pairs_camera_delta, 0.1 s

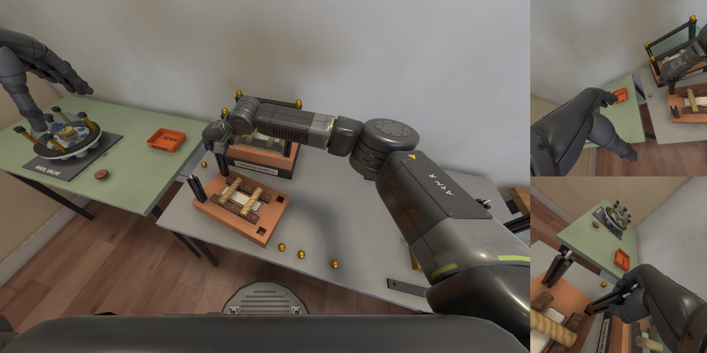R -161 -89 630, -8 47 88, -90 -42 15, 20, tips 14 28 124, 21 63 126, 4 63 125, -12 56 121, -28 57 109. L -357 -128 325, 0 62 78, 0 78 -62, 96, tips 15 12 123, 21 -106 124, 4 -106 125, -13 -107 122, -28 -104 102. Base. Head 0 51. Camera 649, 0 -62 -79

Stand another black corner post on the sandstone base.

R: position x=+0 y=+3 z=+1 rotation rx=+0.1 ry=+0.0 rz=+0.0 grip=-15 thumb thumb_x=+3 thumb_y=+22 thumb_z=-7 index index_x=-1 index_y=-16 index_z=-6 middle middle_x=+0 middle_y=-6 middle_z=-2 ring ring_x=+0 ring_y=+1 ring_z=+0 little little_x=+0 little_y=+0 little_z=+0 | L: position x=+0 y=+0 z=+0 | base forward=+0 left=+0 turn_left=+0.0 | head pan=+0.1 tilt=+0.0
